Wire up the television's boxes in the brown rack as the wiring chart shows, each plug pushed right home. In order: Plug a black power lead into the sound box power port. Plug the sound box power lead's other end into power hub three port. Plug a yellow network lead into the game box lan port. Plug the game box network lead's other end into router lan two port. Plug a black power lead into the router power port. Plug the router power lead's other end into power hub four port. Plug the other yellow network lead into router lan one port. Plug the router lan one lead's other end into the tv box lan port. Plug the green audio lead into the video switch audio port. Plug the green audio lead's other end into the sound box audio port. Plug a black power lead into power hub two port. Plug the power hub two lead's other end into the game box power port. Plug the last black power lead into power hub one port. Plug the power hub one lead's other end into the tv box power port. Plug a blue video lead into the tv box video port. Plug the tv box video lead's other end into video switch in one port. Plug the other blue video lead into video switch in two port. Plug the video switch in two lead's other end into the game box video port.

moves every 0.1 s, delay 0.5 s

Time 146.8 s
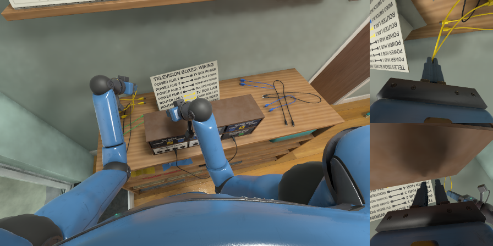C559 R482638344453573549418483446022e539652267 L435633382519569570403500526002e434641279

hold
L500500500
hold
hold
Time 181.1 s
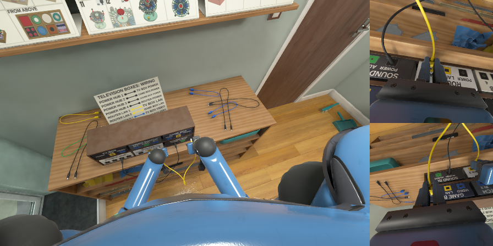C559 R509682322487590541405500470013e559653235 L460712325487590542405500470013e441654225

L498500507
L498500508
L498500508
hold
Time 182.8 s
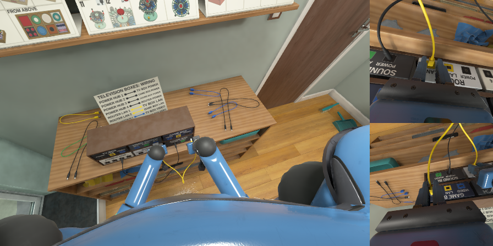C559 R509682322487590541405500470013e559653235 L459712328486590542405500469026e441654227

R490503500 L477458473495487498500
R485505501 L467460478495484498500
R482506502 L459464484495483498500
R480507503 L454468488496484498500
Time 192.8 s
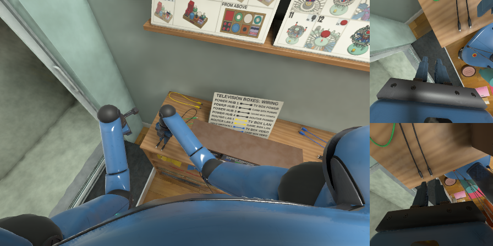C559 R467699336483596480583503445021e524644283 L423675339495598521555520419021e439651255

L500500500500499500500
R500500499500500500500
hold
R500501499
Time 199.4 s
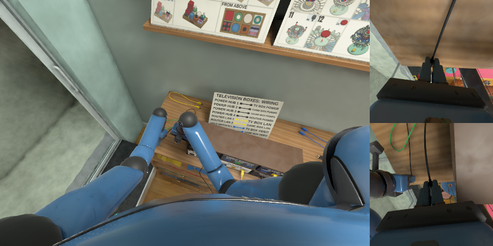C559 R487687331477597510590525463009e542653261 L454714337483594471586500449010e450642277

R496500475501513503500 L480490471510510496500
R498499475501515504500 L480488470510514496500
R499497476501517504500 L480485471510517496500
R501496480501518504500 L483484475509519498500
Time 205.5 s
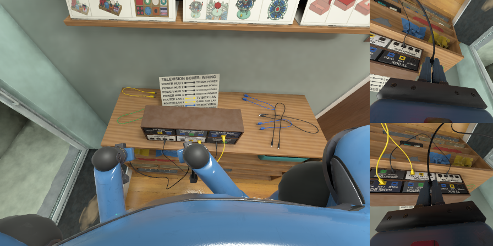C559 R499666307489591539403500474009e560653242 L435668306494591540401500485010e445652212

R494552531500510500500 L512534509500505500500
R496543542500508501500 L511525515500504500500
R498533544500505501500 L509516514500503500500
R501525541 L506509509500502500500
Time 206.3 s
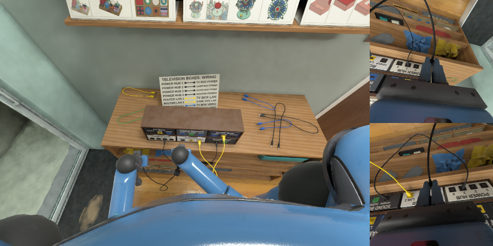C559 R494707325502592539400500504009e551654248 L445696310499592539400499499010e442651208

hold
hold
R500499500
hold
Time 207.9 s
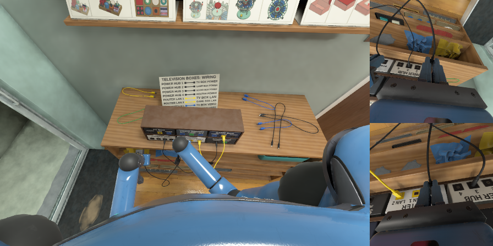C559 R494712337502592539400500505009e546654254 L445697311499592539400499500010e442652209

R500500505
R500500505
R500500505
R500500506
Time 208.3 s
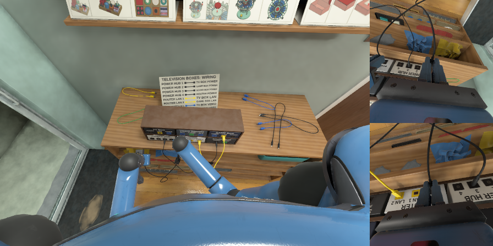C559 R494712338502592539400500505009e545654255 L445697312499592539400499500010e442652209

R501500507
R501499508
R501499509 L500500501
hold
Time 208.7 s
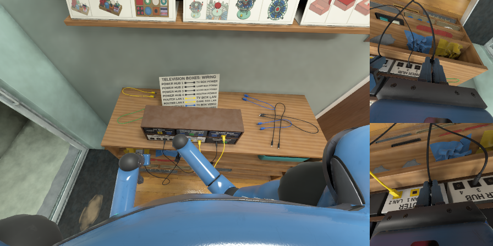C559 R494712340502592538400500505009e544654256 L445697312499592540400499500010e442652209

hold
R500499505502501500500
hold
hold
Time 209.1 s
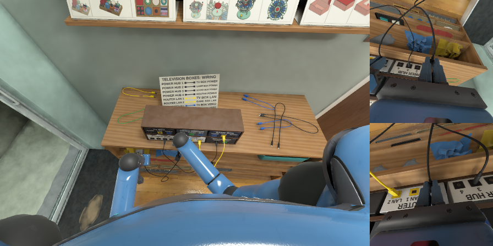C559 R495712341502593537400500505009e544654257 L445697312499592540400499500010e442652209

R500499503502500500514
R500499500502500500513
hold
R500500499
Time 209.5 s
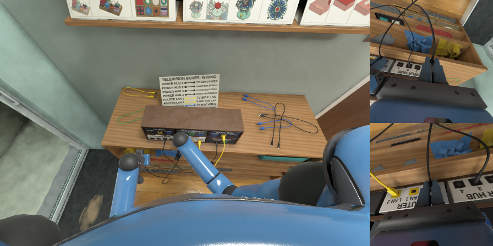C559 R494712341502593537400500506009e543654258 L445697312499592540400499500010e442652209

hold
R500498498
R499490494
R499480490 L501500501
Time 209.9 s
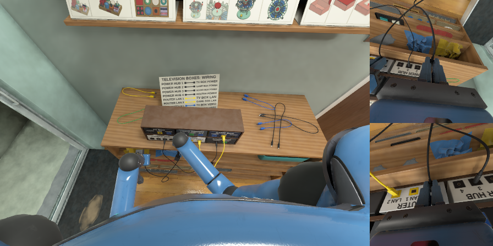C559 R494712341502592538400500506009e544654256 L445697311499592539400499500010e442652209

R502468486500499500500 L505501502500501500500
R506459482500498500500 L510503504
R512452480500497500503 L517506507499502499500
R518448479500496500500 L524508511499503499500
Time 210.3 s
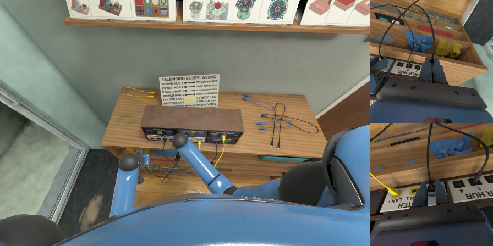C559 R494710340502592539400500506022e544654256 L445697312499592539400499500010e442652209

R524449483499494500500 L532511516500503500500
R530452488499494500500 L538514520500503500500
R533460495499494499496 L543516524
R532469501500494499500 L544518527
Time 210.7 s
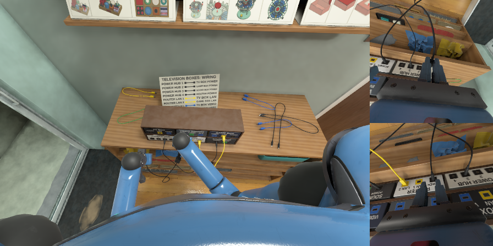C559 R497693332501592539400500503022e549654251 L450699314501592539400500502010e441652212

R525480503500495499500 L535517530
R516488502500497499506 L524514530
R508494501 L511511527
L503508521
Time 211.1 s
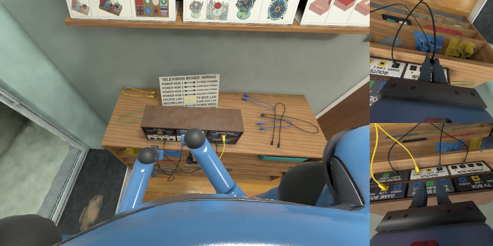C559 R509672327497592539400499494025e552654246 L466705322502592539400500505010e440654224

L500504512
hold
hold
R500499500
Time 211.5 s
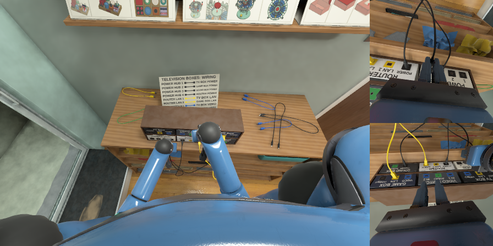C559 R516666327496592539401500489021e551654245 L477711335502592538400500506010e445654238

hold
hold
hold
hold
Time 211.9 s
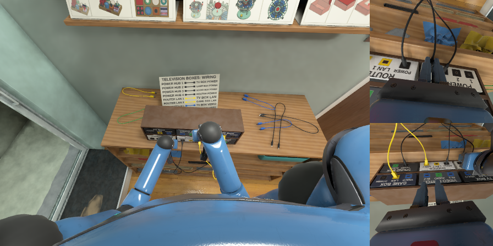C559 R517666327496592539401500489021e552654245 L477712338502592539400500506010e447654241

L499499501
L498499502
L499500504
L500500505
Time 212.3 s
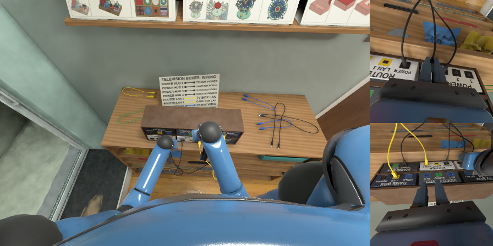C559 R516666328496592539401500489021e552654245 L477712338502592539400500506010e446654241

L501499505
L500499505
L500499506501500500500
L500499506
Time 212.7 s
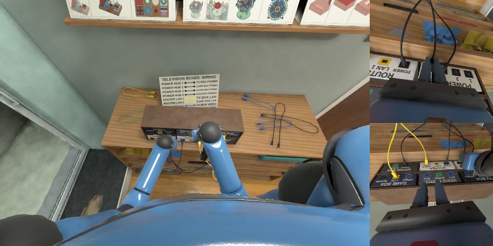C559 R516666328496592539401500489021e551654246 L476712339502592539400500506010e447654242

L500499507
L500499509
hold
hold
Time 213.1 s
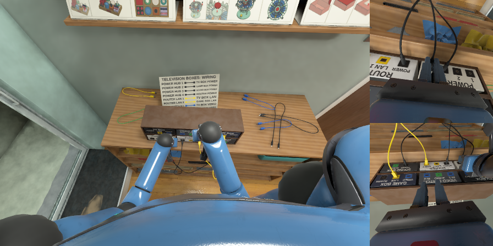C559 R516666328496592539401500489021e551654246 L477712340502592538400500506009e447654244

L500499505
hold
L500499505501500500515
L500499503501500500512
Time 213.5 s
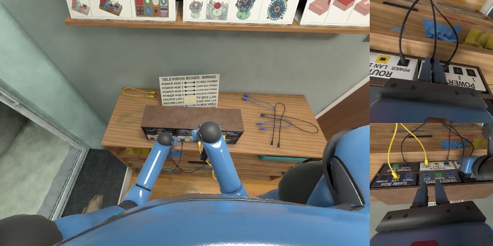C559 R516666328496592539401500489021e551654246 L477712342502593538400500506010e448653245

L500499500
L501499499
R500500500
L500500498
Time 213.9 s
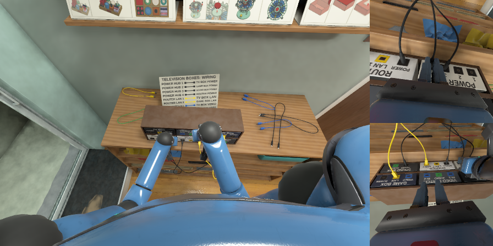C559 R516666328496592539401500489021e551654246 L477712342502593538400500506010e448653245

L500499498
L500492495
L499483491
L496471487
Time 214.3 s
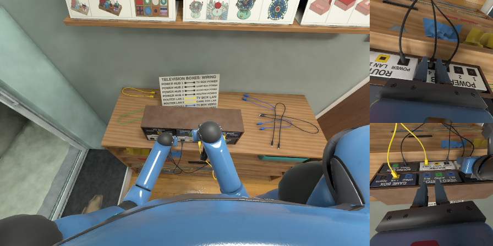C559 R517666327496592539401500489021e552654245 L477712341502592538400500506022e448653244

L492461485500499500500
L486455483
L480451483
L470454486499501502500
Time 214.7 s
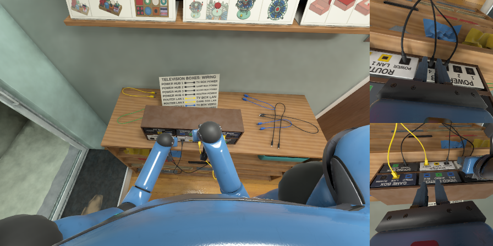C559 R517666328496592539401500489021e552654245 L477709339502592539400500506022e447654242

L459461491499503503500
L450471496499504504500
L444479499498505506500
L441485500498506506500
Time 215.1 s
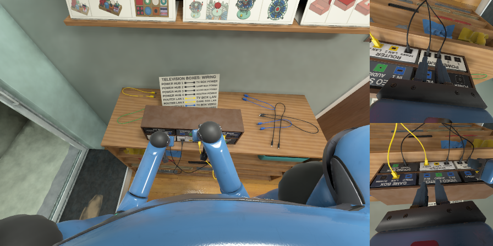C559 R517666328496592539401500489021e552654246 L471689332502592539400500505022e444654236

L440489499498507506500
L440491496498507507500
L440492493499507507500
L440494490499507506500
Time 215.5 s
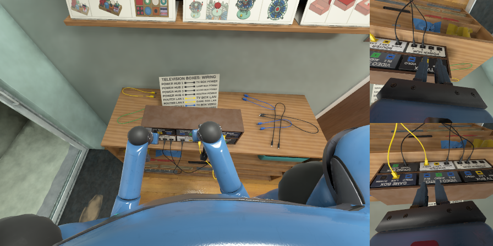C559 R517666328496592539401500489021e552654245 L451676329499593538401495511022e443654235

L441496488498507506500
L442496485498506506500
L445496482498506506500
L451497480498506506500
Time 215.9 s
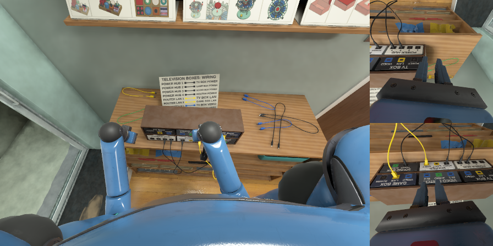C559 R517666328496592539401500489021e552654245 L425671328496593536403487522022e442654237

L459497481499505505500
L468497484499504504500
L476498487499503503500
L486499492
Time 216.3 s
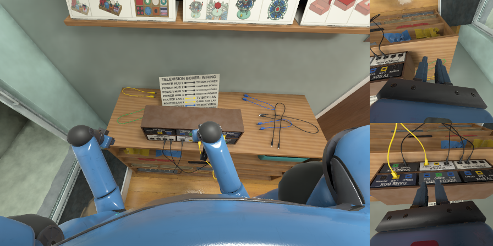C559 R517666328496592539401500489021e552654245 L400669321492594534407480532022e438654240

hold
L499500500
hold
hold
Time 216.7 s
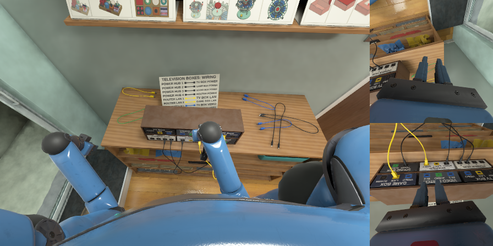C559 R517666328496592539401500489021e552654246 L386668314489593534411476539022e436654241

hold
B501501498
B503505490
B506511478
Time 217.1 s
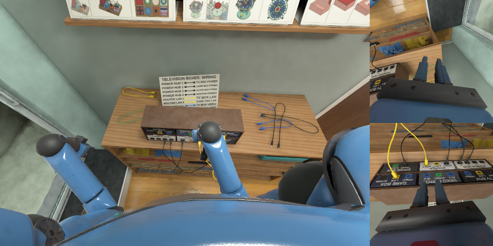C559 R517666328496592539401500489021e552654245 L384668313489594534411475539022e435654241

B510517465
B514522454
B518527444
B520530436
B522532430
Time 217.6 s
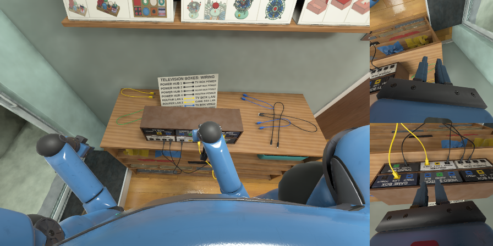C559 R516666328496592539401500489021e551654246 L384668314489593534411475539022e434654241

B523533426
B523535424
B522534426
B522532430
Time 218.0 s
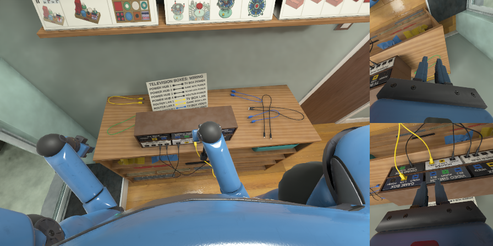C559 R517666328496592539401500489021e552654246 L384668314489593534411475539022e435654241

B520529436
B517526444
B514522453
B510517465
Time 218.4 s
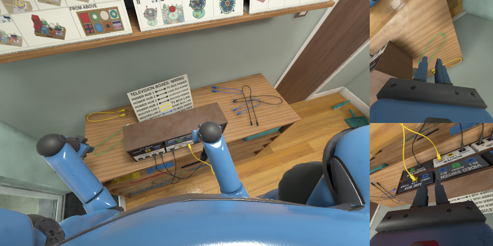C559 R517666328496592539401500489021e552654245 L384668313489594534411475539022e435654241

B506511477
B502505490
hold
hold
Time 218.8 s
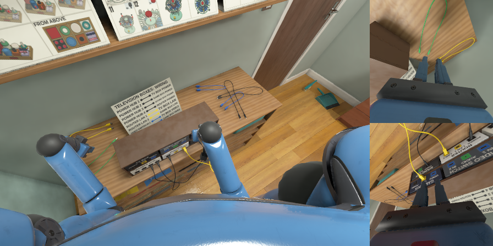C559 R517666327496592539401500489021e552654245 L385669313489594533411476539022e436654240

hold
hold
L499501500500501500500
hold
